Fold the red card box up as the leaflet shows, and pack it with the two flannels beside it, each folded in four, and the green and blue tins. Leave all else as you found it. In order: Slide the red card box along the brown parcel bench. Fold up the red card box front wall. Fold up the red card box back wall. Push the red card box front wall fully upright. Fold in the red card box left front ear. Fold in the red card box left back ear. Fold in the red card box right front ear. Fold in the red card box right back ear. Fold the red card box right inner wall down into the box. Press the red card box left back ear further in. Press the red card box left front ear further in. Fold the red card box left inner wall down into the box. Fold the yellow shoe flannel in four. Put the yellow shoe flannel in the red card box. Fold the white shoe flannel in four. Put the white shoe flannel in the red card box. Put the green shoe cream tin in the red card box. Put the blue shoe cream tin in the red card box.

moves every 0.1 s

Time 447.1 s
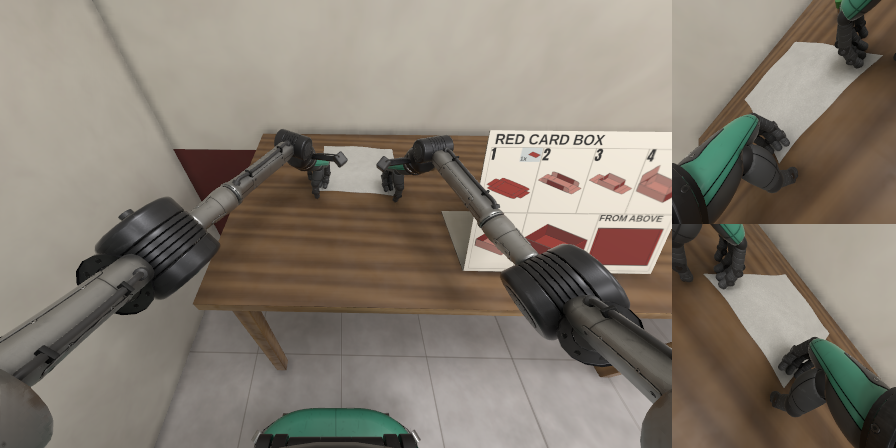C548 R539621390501600496470504595035t515522624i521571625m504572625r487572622l473574609e569573287 L487621394499600497468496405034t515478624i521429625m504428625r488428622l472426609e447561296 E500542

hold
R500502499i500501500 L500502498
R499502495 L499502494i500499501
R499502491 L498503490
R498502488 L497503487
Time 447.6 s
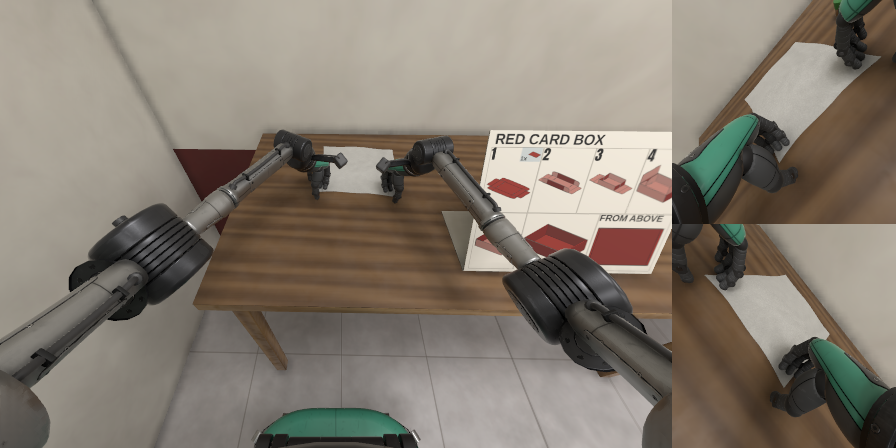C548 R538621388501600497470503595035t515522624i521572625m504572625r487572622l473574609e570574286 L487621392499600497468497405035t515478624i521427626m504428625r488428622l472426609e444563294 E500542

R498502487i501499500 L497503485
R498502486 L497503484i500502500
R498502485499499500500 L497503484
R498502484 L497503483499499500500
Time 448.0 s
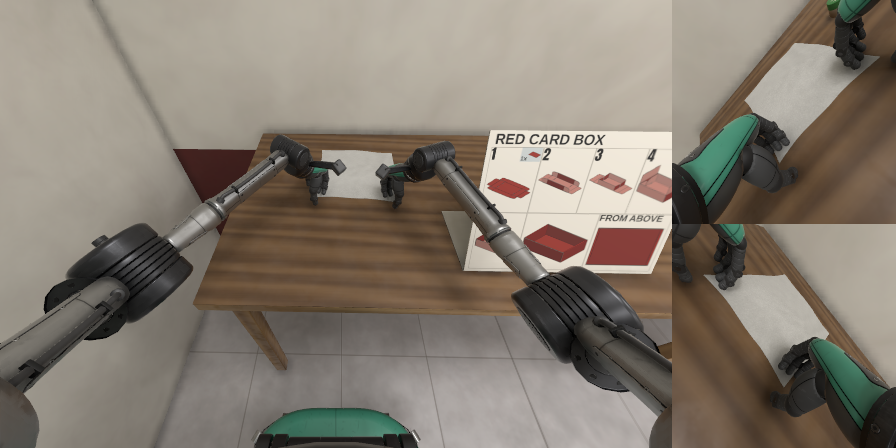C548 R538621382501600497470503595035t515522624i522572625m504572625r487572622l473574609e574578282 L486621386499600497468497405035t515478624i521428626m504428625r488428622l472426609e436569291 E500542

R498502483i500499500 L497502482i500502499
R498502482 L496502481
R497502481 L496502480
R497502481499499500500i500499500 L497502480
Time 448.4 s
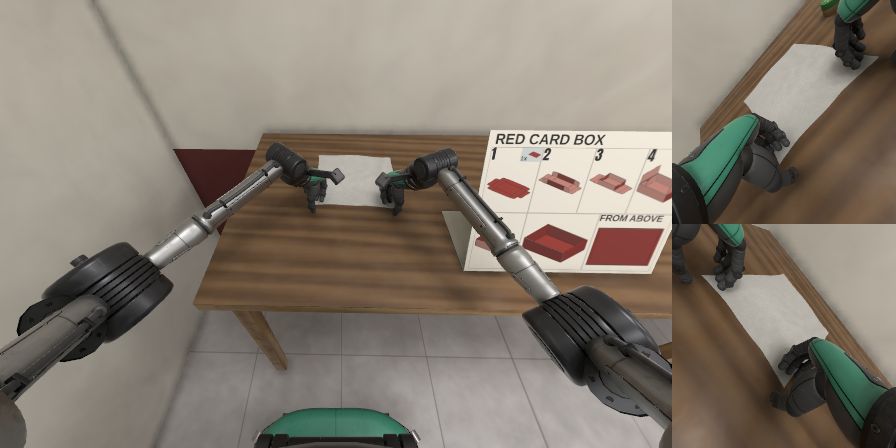C548 R537621375501600497469503595035t515522624i521572625m504572625r487572622l473574609e577582276 L485621378499600497469497405034t515478624i521430625m504428625r488428622l472426609e429573287 E500542

R497502480 L497502480499499501500
R497502480 L496501479i501500500
R497502480i499499501 L496502478i501499500
R497502479499499500500 L496502479
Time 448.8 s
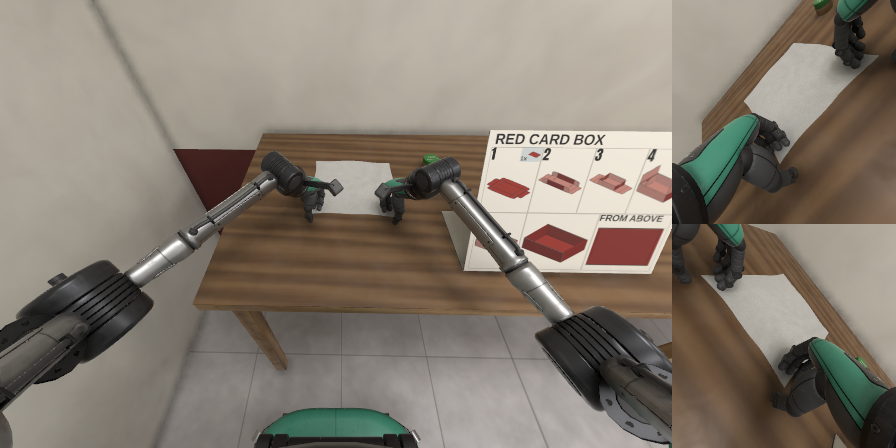C548 R535621367501600497469503595035t515522624i521571625m504572625r487572622l473574609e581585271 L484621369498600497470497405034t515478624i521429625m504428625r488428622l472426609e422576282 E500542

R497502479 L497502479499499500500i500500501
R497502479 L497502478
R497502479 L496502478
R497502479499499500500i501499499 L496502478
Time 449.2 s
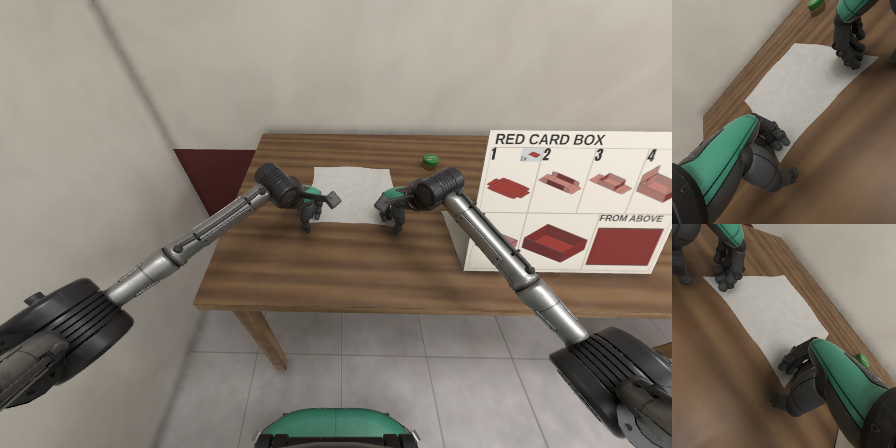C548 R534621358501600497468503595035t515522624i520571626m504572625r487572622l473574609e584588265 L482621360499600497470497405035t515478624i522428626m504428625r488428622l472426609e416579277 E500542

R497502479 L496502478498499500500i499501500
R498501480 L497502479
R497501481 L496502480
R497501481499499500500 L496502480
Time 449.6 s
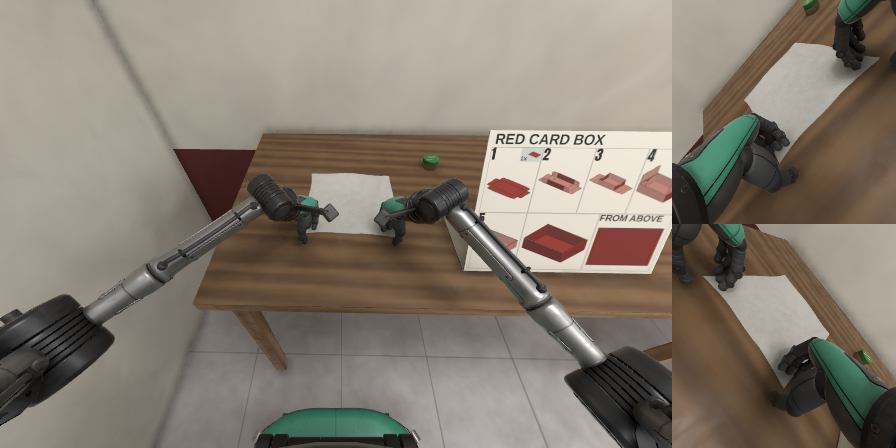C548 R533621351501600497467503594034t515522624i521570625m504572625r487572622l473574609e587590260 L481621352499600497471496404035t515478624i521428626m504428625r488428622l472426609e412581273 E500542

R497501481 L497502480i500501499
R498501482 L497502481499499501500
R498501484i500501500 L497501482
R498501485 L497501483
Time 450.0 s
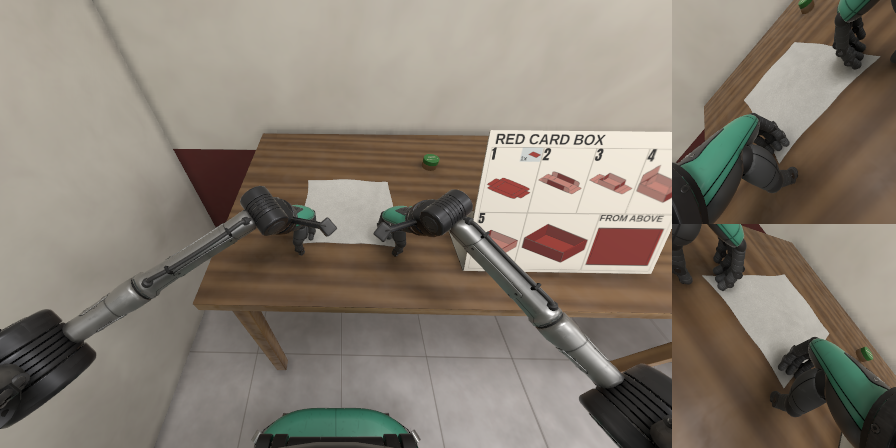C548 R532621342501600496467504594034t515522624i521571625m504572625r487572622l473574609e590590255 L480621343498600496472496404034t515478624i521429625m504428625r488428622l472426609e408582268 E500542

R497501485499499500500 L498501484i501500500
R497501485 L498501485
R498501487 L497501486i501500501
R499501488 L498501487500499500500
